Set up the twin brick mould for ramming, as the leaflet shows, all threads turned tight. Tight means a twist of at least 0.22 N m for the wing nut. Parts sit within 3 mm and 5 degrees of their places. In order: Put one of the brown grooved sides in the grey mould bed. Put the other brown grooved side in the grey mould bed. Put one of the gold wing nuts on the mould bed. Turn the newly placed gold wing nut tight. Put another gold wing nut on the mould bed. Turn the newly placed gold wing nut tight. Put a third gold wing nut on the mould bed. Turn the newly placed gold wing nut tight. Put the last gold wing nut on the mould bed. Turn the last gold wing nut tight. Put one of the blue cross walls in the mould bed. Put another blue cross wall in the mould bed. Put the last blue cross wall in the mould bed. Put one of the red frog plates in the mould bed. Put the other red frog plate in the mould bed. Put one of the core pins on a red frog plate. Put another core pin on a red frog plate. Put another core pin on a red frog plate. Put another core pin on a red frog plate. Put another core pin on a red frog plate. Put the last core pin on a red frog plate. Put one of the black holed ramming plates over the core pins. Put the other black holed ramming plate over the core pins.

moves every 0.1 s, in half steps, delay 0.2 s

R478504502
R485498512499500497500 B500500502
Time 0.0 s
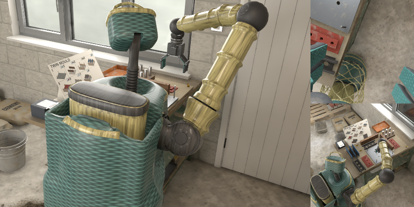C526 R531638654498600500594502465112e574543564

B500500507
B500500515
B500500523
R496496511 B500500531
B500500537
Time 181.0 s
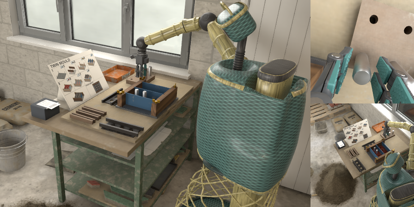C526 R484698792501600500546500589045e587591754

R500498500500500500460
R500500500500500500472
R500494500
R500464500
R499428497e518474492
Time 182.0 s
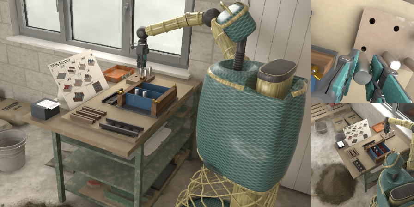C526 R485675788500600500546500589023e592581750

R517466397e529452474
R517486391e525460477
R517494391498498499500
R517502391
R516508393
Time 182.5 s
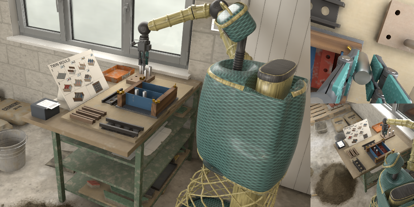C526 R489667762500600500545499589023e599568742

R516524406e503480482
R515540420e495494492
R509556441
R506566462
R504568478
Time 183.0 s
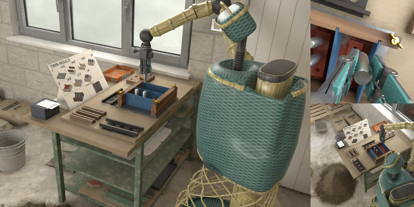C526 R492675738501600500545499589023e598563737

R502560490
R501536496
hold
Re505506508
hold
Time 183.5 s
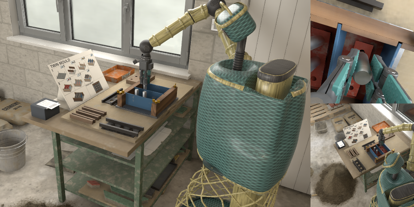C526 R493688735501600500545500589023e593565737

hold
R498506499
R498512499
R497518501
R498518499
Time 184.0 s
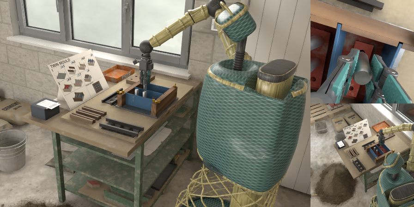C526 R493690736501600500545500589023e593567739

R501520498
R501520498
R500522500
R500522500
R500512500
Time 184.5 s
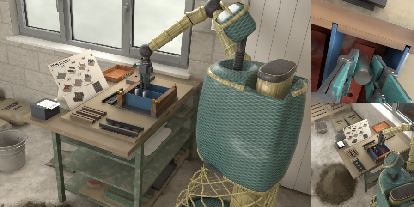C526 R492696736501600500545500589023e590569739

hold
hold
R500502500500500500521
hold
hold
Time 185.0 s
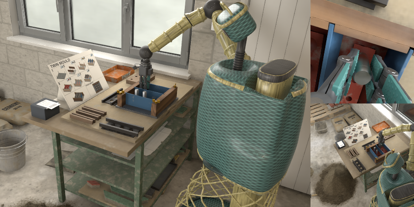C526 R492698736501600500545500589024e589569739

hold
hold
hold
R500482500
R500450500e524484498
R499428515e534484500
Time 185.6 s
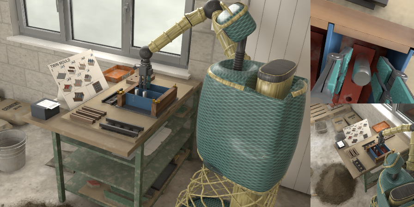C526 R492698736501600500545500589045e589569739

R496428539
R490448567
R486474589
R488496602e503536531
R486502606e500540534
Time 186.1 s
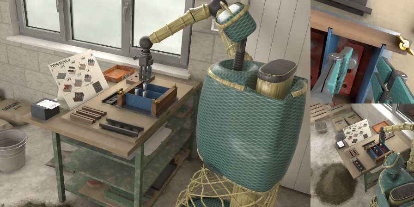C526 R491682746500600500545500589045e596568741

R487502604
R488500602
R488500602
R487500604e485542522
R487500604e483546523
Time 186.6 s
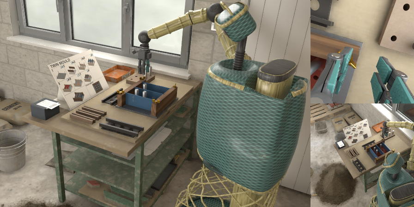C526 R488682775501600499545501589045e595579749

R487502604
R486500601
R484500601
R486500601
R487500604
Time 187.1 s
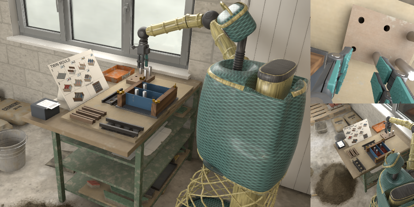C526 R485682803501600499545501589045e587592754

R487500600
R486500591
R489500564
R494500528
hold
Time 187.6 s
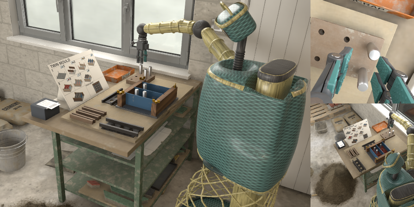C526 R483682831501600498545501589045e574608756

R499496497
hold
R496520499e502512505
R496552499e500528511
R496574499500502500500
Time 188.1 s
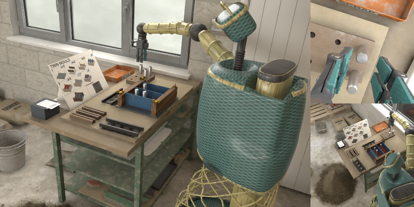C526 R482682832501600499545500589045e573609756

R496570499
R499546497
R501518498
hold
hold
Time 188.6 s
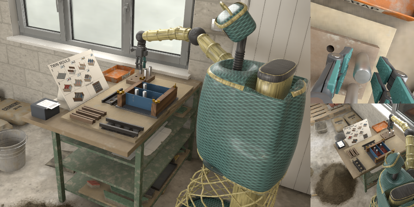C526 R482698832501600499546500589045e573616758

hold
hold
hold
R501498498
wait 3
R501498498500500500460
R501498498500500500460
R500498500500500500460
R498498499500500500476
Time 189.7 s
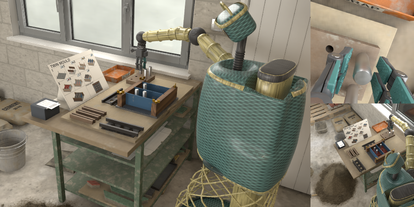C526 R482698832500600499546500589035e573615758

hold
hold
R501480498
R501446498
R501412496
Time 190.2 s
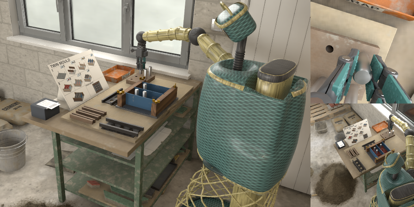C526 R482697832501600499546500589023e573615758

R502394490
R505396474e523444489
R512410451
R518430428
R522454406
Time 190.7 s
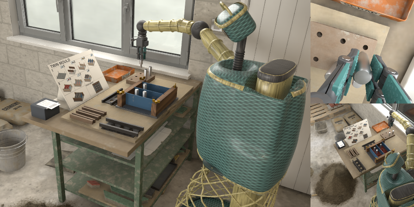C526 R483673826500600500546500589023e578601755

R526476395
R527490393e566440490
R528496391e559450490
R526498388e552452487
R526498388498498499500e545454482
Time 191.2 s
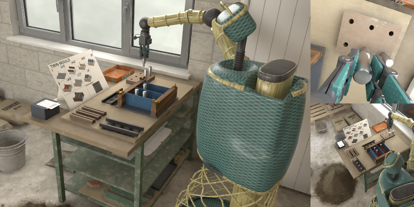C526 R489667799500600500546500589023e596582751

R526496388e539458480
R526498388e535460479
R526498390e532460478
R526498390e527462478
R526498388e524464475
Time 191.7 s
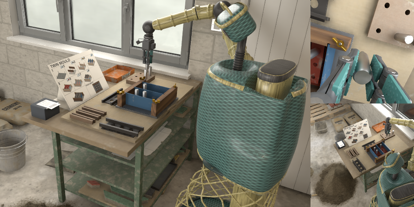C526 R496667770500600500545500589023e607569745

R526500390e520466475
R527504393e516470474
R523516402e506476477
R520534411e495484483
R515550431e485494490
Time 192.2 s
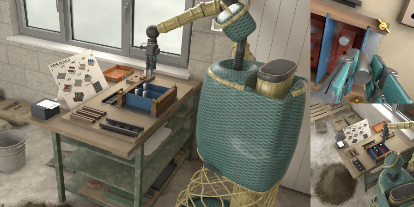C526 R503668741500600500545500589023e611560738

R512564451e475504497
R507568470e471512504
R504566484e469516508
R500548494
R501522496
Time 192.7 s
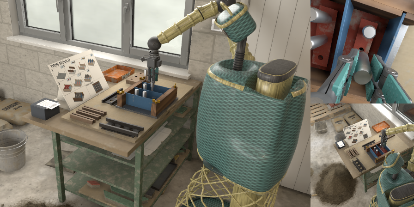C526 R505685729501600500545500589023e605561737

hold
hold
hold
R498506499
R498514499
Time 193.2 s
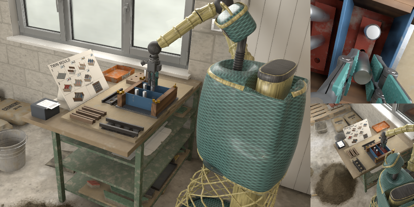C526 R505688729501600500545500589023e603562738

R498518499
R500518500
R500520500
R500522500
R501522498e491512507
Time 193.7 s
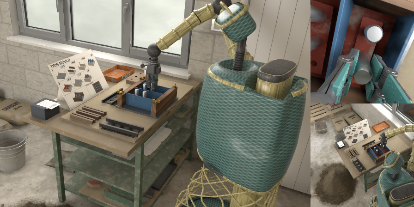C526 R505693729501600499545500589023e600564738

R501520498
R500514500
hold
hold
R498500499500500500521
